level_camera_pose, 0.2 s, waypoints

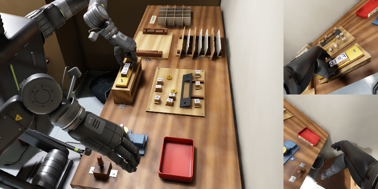R -101 487 347, 0 100 0, 98 0 -19, 96, tips 15 -12 123, 21 106 124, 4 106 125, -13 107 122, -28 104 102. L -91 571 845, 0 100 0, -98 0 19, 15, tips 15 -26 124, 15 -67 125, 6 -44 65, -10 -43 57, -22 -41 51. Base. Camera 1480, -4 66 75, 100 6 0
R475622337500600500598500481096t500500500i500500500m500500500r500500500l500500500 L477643461500600500402500519015t500500500i500500500m500500500r500500500l500500500 B500500500

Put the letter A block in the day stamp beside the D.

L477643461500600500402500519017t500501500i500499500m500499505r500502505l501502505
